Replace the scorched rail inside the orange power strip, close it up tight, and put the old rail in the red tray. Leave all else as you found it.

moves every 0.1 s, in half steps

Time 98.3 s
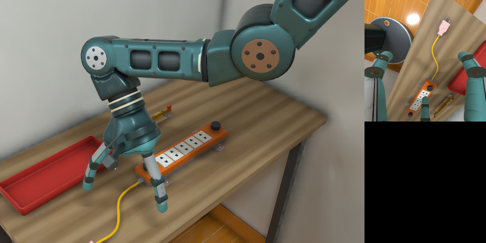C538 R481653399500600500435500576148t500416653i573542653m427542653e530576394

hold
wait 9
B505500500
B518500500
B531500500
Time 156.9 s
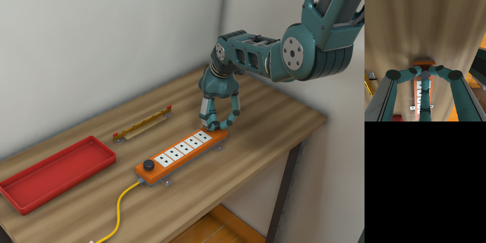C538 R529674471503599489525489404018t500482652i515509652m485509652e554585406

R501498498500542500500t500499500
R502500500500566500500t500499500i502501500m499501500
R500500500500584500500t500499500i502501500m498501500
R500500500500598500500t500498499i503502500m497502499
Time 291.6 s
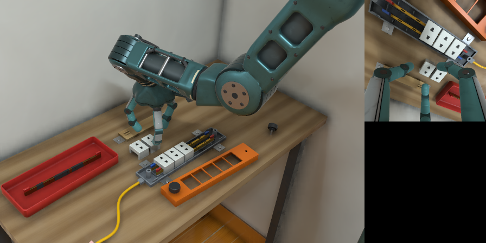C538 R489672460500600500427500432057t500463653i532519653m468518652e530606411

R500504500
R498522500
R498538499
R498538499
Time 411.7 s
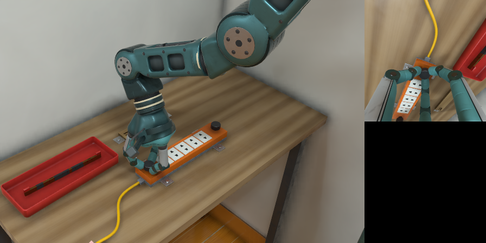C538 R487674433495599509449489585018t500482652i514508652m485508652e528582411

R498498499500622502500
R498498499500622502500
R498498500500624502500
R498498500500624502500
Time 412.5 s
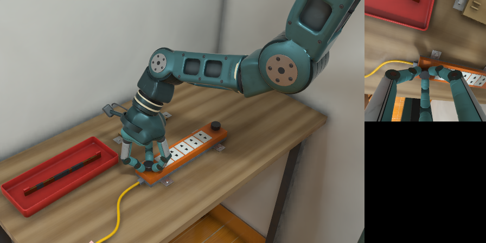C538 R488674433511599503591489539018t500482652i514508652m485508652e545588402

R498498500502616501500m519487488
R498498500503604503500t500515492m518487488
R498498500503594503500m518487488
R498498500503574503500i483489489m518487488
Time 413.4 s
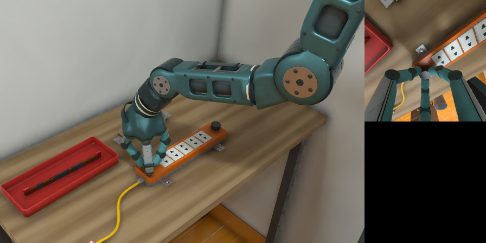C538 R488674433510599496591489460018t500482651i514508652m485508652e550589397

R498496500500488502500t500501500i499499500m501499500
R498496500500470502500t500499500i501500500m499500500
R498498500500442500500t500499500i501501500m499501500
R498500500500420500500t500498499i501501499m499501499
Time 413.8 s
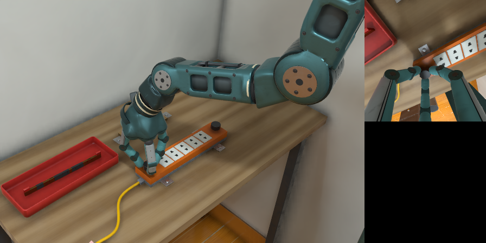C538 R487674432511599498597489480022t500480652i516509653m484509653e550589398

R500500500500402500500t500497499i502501499m498501499
R500500500500388502500
R500500500500380502500t500499500
R498500500500378500500i502501500m497502500
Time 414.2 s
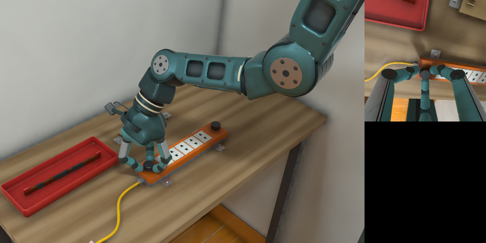C538 R488674432509599506585489551026t500477651i518510652m482510652e546588402

R500500500500378500500t500500501
R500498500500378500500t500499501i502501500
R502498500500378498500t500499501i502501501
R502500500500378498500
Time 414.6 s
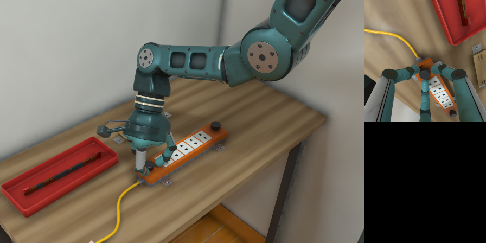C538 R487674433501599511517489598030t500477652i520511652m480512652e537585408

R502500500500378498500
R500500500500378498500
R500498500500378500500
R500500500498380500500
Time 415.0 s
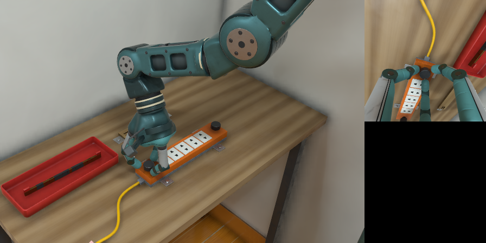C538 R487674433493599509437489577031t500477652i521512653m479512652e529582411

R500500500500380498500
R498500500500378498500
R500500500500378500500
R502500500500378500500
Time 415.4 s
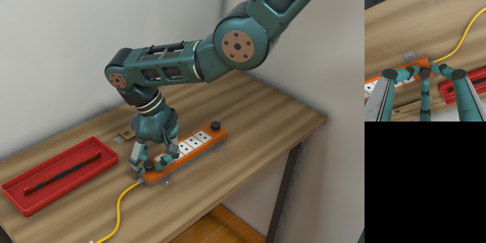C538 R487674433489599500401489502031t500477652i521512653m479512652e527582408

R500500502502380500500
R499500502502378500500
R500500500500378500500
R500500500500378500500
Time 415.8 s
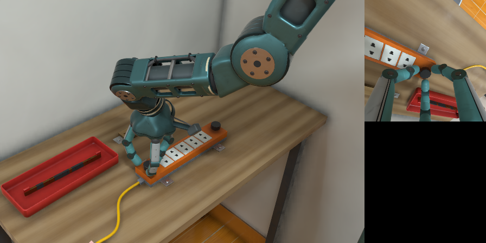C538 R487674433493599492433489426031t500477652i521512653m479512652e534585402

R500500500500378500500
R500500500500378502500
R502500500500380502500
R501500498500384502500
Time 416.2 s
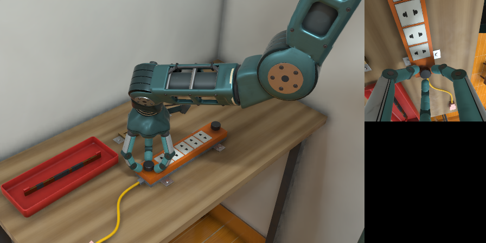C538 R487674433501599489512489401031t500477652i521512653m479512652e544588398

R500500500500392500500
R498500500500402500500
R499500502500412502500
R500500502502440501500
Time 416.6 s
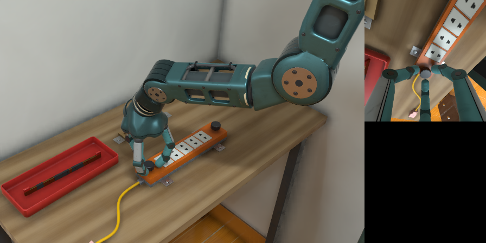C538 R487674432508599492573489432031t500477652i521512653m479512652e549589397

R500500502502472501500
hold
hold
hold
hold
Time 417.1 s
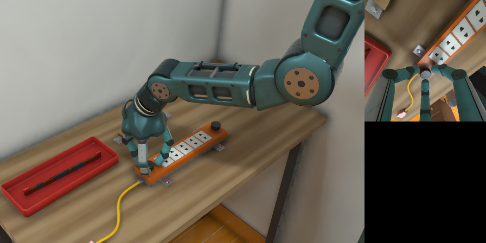C538 R487674433508599494581490442031t500477652i521512653m479512652e550589397

hold
R502500500
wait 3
R500500500500502500500t500504501i496498500m503498501
R500500500500504500500i495497500
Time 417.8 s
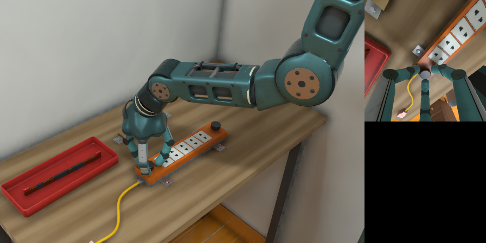C538 R487674433508599494580490441028t500478653i519511653m480511653e550589396

R500500500500510500500t500505500m504498500
R500500500500518500500t500505500i495497500m505497500
R502500500500544500500t500504498i496498498m504497498
R502500500500570500500t500511495i487492493m513492493
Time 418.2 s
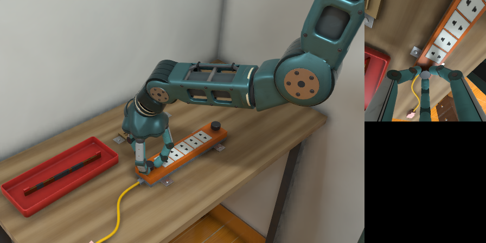C538 R487674433507599492566490425020t500481653i516509653m484509653e550589396

R502500500500592498500t500518490i479488486m521488487
R502500500500606498500t500521489i477487485m523487485
R502500500500618500500t500523487i475485482m525485482
R502498500500622502500t500525485i472484479m528484479
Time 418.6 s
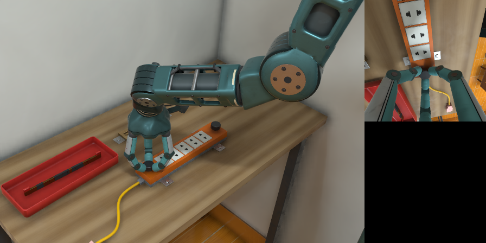C538 R488674433500599489497489401017t500483652i514508652m485509652e544588398

R501498498500624500500t500525485i471483478m529483478
R501498498500622500500
R500498498500622498500
R500498498498622500500
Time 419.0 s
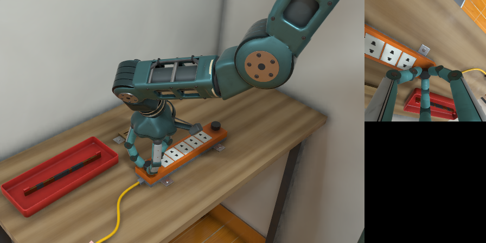C538 R488674433492599494422490438017t500483652i514508651m485509651e534585402

R500498498498622500500
R500498498500622500500
R500498498500622498500
R500498498498622500500
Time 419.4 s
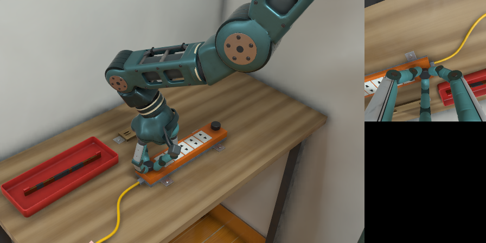C538 R488674432490599502402490518017t500483652i514508651m485509651e527582407

R500498500498622500500
R500498500500622500500
R500498500500622500500
R500498500500622500500
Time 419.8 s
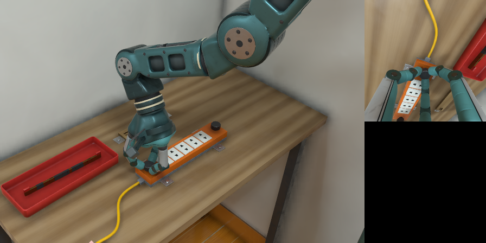C538 R487674432495599509450490586017t500483652i514508651m485509651e529582411

R500498500500622502500
R500498500500622502500
R500498500500622502500
R500498500500622502500
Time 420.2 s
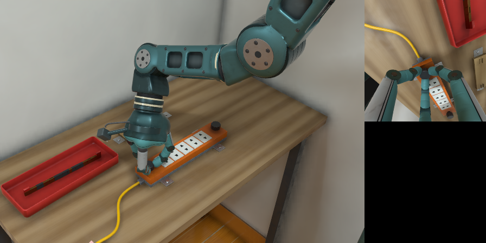C538 R487674432504599510531490594017t500483652i514508651m485508651e537585409

R500498500500624502500
R500498500502624501500
R500498502502622500500
R500498502502620500500
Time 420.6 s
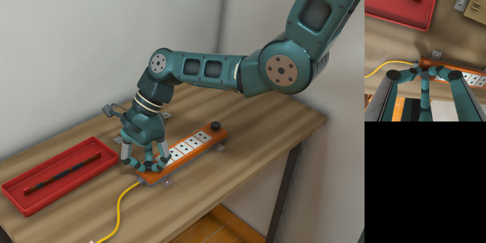C538 R487674433511599503591489539017t500484651i514508651m485509652e545588402

R502498501502610501500
R502498500503578503500
R502500500502550501500
R502500500502534500500
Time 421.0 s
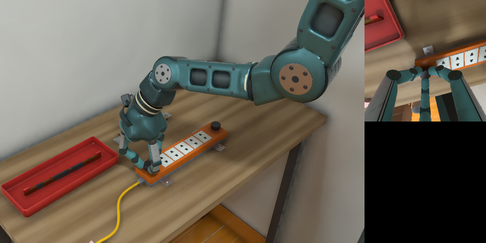C538 R487674433510599498599490491016t500484651i514508651m485509651e549589398

R500500500500498500500
hold
R500500500
hold
hold
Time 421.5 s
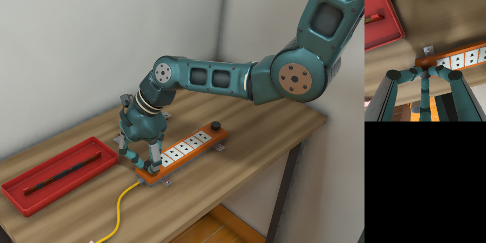C538 R487674433510599498599490496016t500484651i515508651m485509651e549589399

R500498500t500520489i474485482m526485482
Rt500509496i488493494m512493494
R500496500t500499500i500500501m500500501
R500492500t500499500i501500500m499500500
R500484500t500499499i501501499m499501499
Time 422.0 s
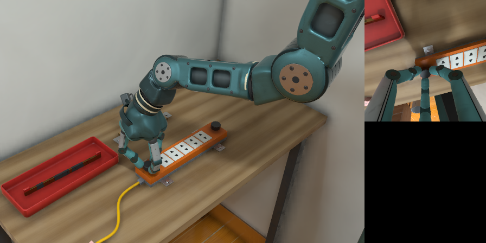C538 R487673432510599498599490495021t500482652i516510653m484509653e549589398

R500474500500498500500t500499500i501501499m499501499
R500456500500492500500t500496500i504502500m496502500
R500442500500484500500t500489501i509505501m491505501
R500428500500476500500t500484501i514508501m486508501
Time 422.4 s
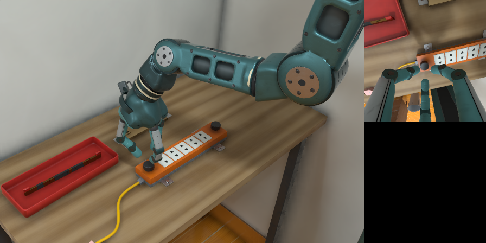C538 R487663432510600499599490503033t500475652i521512652m479512652e552590397

R500424500500470500500t500481500i516510500m484510500
R500426500500468500500t500480500i517510500m483510500
R500436500500470498500t500481500i517510500m483510500
R500454500500476498500
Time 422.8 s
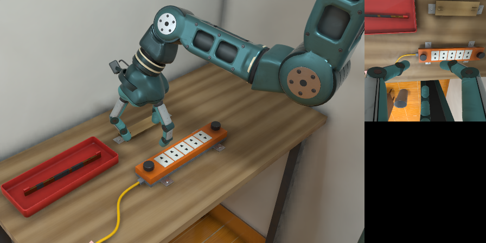C538 R487649432510599502597490524079t500451652i541524653m459524653e552590397

R499470502500482500500
R500486500
Rt500499500
R500502500500500498500
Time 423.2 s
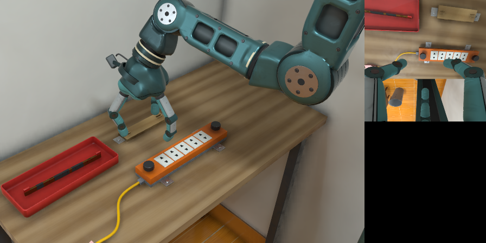C538 R487646432509600502595490529088t500447652i545526653m455526653e552590397

R500502500
hold
hold
hold
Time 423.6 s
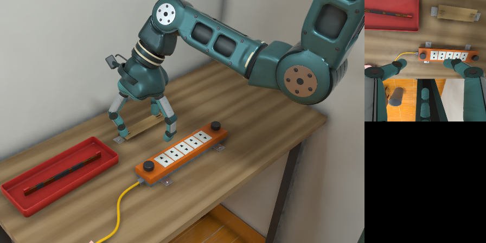C538 R487647432510599502595490530088t500447652i545526653m455526653e551590397

hold
hold
hold
hold
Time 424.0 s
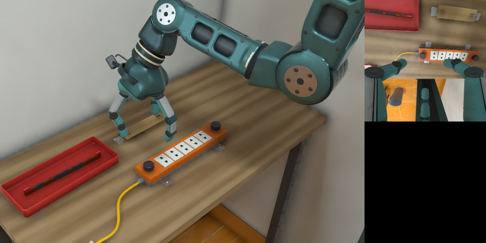C538 R487647432510599502595490530088t500447652i545526653m455526653e551590397

done
